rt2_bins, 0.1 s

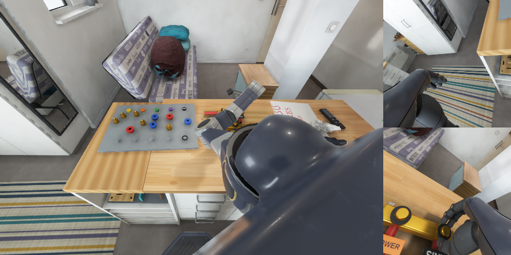R 362 -731 973, 0 0 -100, 57 -82 0, 26, tips 15 25 124, 24 65 125, 6 67 125, -10 42 60, -22 40 54. L 422 329 1065, 0 0 -100, -100 0 0, 96, tips 15 12 123, 21 -106 124, 4 -106 125, -13 -107 122, -28 -104 102. Base. Head -45 48. Camera 89 -56 1551, 47 -47 -74, -71 -71 0

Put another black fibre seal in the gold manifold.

0 128 128 128 128 128 128 192 128 126 128 129 129 128 128 129 129 128 128 128 128 128 128 128 128 128 128 128 128 0 128 128 128 128 128 128 128 128 128 128 128 128 128 128 128 128 128 128 128 128
